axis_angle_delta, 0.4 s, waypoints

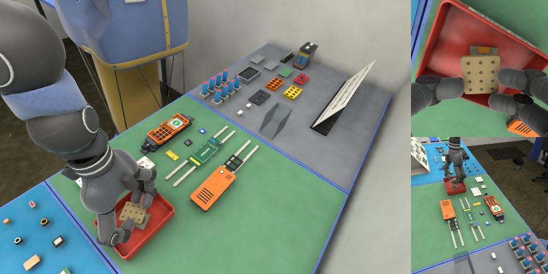R 692 -377 854, 16 13 -98, -57 82 2, 30, tips 0 -28 158, 15 28 160, -15 21 158. Camera 908 -417 1325, -47 47 -75, 64 76 8

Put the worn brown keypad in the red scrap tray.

position: 0.0 -0.1 -2.3; rotation: -0.20 0.29 0.93 6.9; gripper: 1.5; thumb: 0.0 0.4 -0.2; index: 0.0 -0.8 -0.3; middle: 0.0 0.1 0.0
